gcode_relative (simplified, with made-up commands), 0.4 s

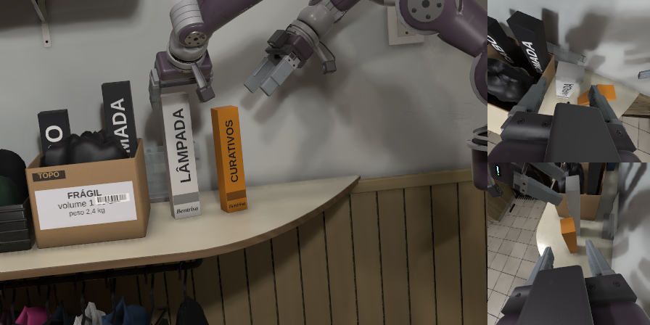R 607 73 244, 37 67 -64, 87 -49 0, 64. L 688 234 248, 61 -45 -65, -59 -81 0, 83. Camera -343 1411 449, 59 -78 -21, -81 -58 -9

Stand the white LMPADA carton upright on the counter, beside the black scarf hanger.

T1 G91 G1 X-0.2 Y0.2 Z0.1
T2 G91 G1 X-26.8 Y20.1 Z28.4
